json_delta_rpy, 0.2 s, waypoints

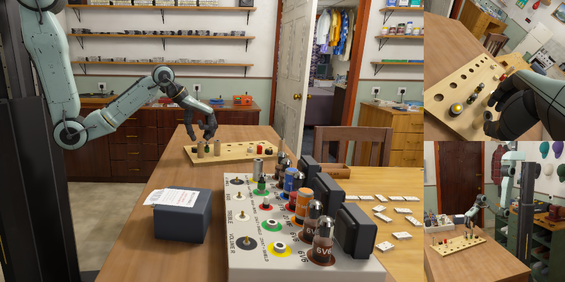R 423 312 103, 4 4 -100, 74 67 5, 29, tips 19 31 148, 31 79 150, 8 80 150, -13 48 80. Base. Camera 863 -609 388, -38 88 -29, 92 40 1

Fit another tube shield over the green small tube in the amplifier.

{"arm": {"position": {"x": 0.6, "y": 0.3, "z": -19.6}, "rotation": {"roll": 0.0, "pitch": -0.1, "yaw": -0.1}, "grip": 0.18, "thumb": {"thumb_x": 0.0, "thumb_y": 3.9, "thumb_z": 0.0}, "index": {"index_x": 0.0, "index_y": -5.8, "index_z": 0.0}, "middle": {"middle_x": 0.0, "middle_y": -4.8, "middle_z": 0.0}, "ring": {"ring_x": -0.3, "ring_y": 0.3, "ring_z": -0.4}}}
